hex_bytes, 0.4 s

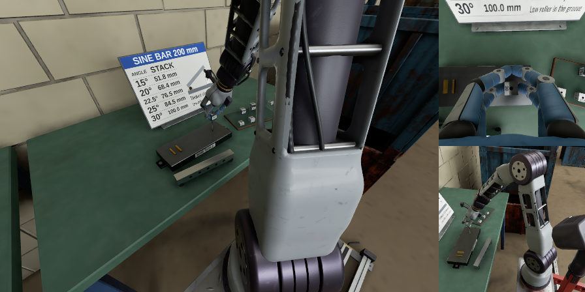R -36 357 612, -34 86 39, 74 -1 67, 0, tips 18 -6 146, 18 7 146, -18 17 147, -18 -19 147. Camera 480, 0 67 75, 100 0 0

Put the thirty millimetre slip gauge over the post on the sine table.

6C9802A02800800800FFF800800800800800800800800800800800800
